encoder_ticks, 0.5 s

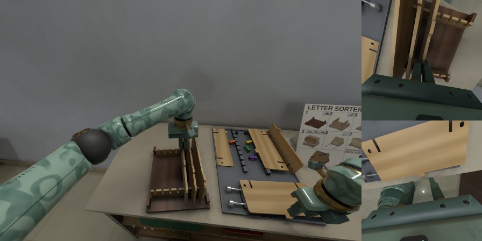R joints 108 94 -121 138 -134 91 -157, 293 -372 872, 0 0 -100, -5 -100 0, 38. L joints 81 3 -71 69 123 -131 -66, 504 -9 916, -18 -1 -98, -6 100 0, 5. Torso joints 294. Base. Head 0 39. Camera 170 0 1340, 78 0 -63, 0 -100 0
3273,3116,676,3621,526,3080,260,38,2971,2080,1241,2830,3449,561,1295,5,294,0,0,2048,2049,2492

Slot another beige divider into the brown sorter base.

3273,3116,676,3621,526,3080,260,38,2966,2080,1242,2826,3442,563,1289,0,294,0,0,2048,2049,2492
